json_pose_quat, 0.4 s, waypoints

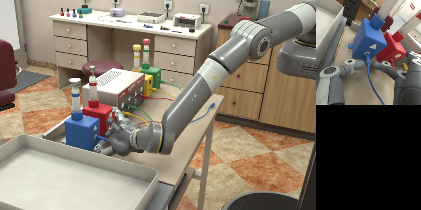R 641 520 43, 87 -29 -40, -7 -87 48, 16, tips 0 -21 158, 30 108 169, 0 18 161, -30 109 169. Camera 76 1376 651, 36 -83 -42, -91 -42 5
{"arm": {"position": [0.641, 0.520, 0.043], "rotation": [0.231, 0.833, 0.097, 0.494], "gripper": 0.016, "thumb": [0.000, -0.021, 0.158], "index": [0.030, 0.108, 0.169], "middle": [0.000, 0.018, 0.161], "ring": [-0.030, 0.109, 0.169]}}

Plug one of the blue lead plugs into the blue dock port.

{"arm": {"position": [0.639, 0.520, 0.042], "rotation": [0.239, 0.800, 0.117, 0.538], "thumb": [0.000, -0.020, 0.158], "index": [0.030, 0.124, 0.157], "middle": [0.000, 0.019, 0.161], "ring": [-0.030, 0.124, 0.158]}}
